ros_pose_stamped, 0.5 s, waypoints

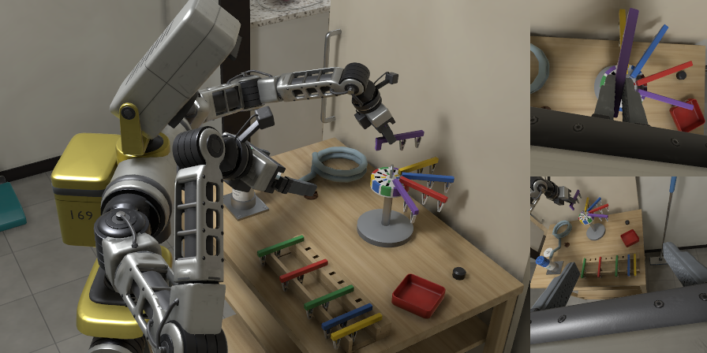R 320 -152 546, 58 60 -55, 70 -72 -5, 110. L 553 440 279, 48 21 -85, 41 -91 0, 11. Base. Camera 368 -1201 1236, -6 83 -55, 100 8 1
right_pose: {position: {x: 0.3196, y: -0.1519, z: 0.5463}, orientation: {x: -0.819, y: -0.320, z: -0.432, w: 0.199}}
right_gripper: {position: 0.1100}
left_pose: {position: {x: 0.5527, y: 0.4397, z: 0.2787}, orientation: {x: -0.941, y: -0.201, z: -0.266, w: 0.056}}
left_gripper: {position: 0.0107}
base: {forward: 0.0000, left: 0.0000, turn_left: 0.000}

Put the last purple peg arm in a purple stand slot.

left_pose: {position: {x: 0.5780, y: 0.4699, z: 0.2630}, orientation: {x: -0.820, y: -0.502, z: -0.235, w: 0.140}}
left_gripper: {position: 0.0000}
base: {forward: -0.0002, left: -0.0001, turn_left: 0.000}
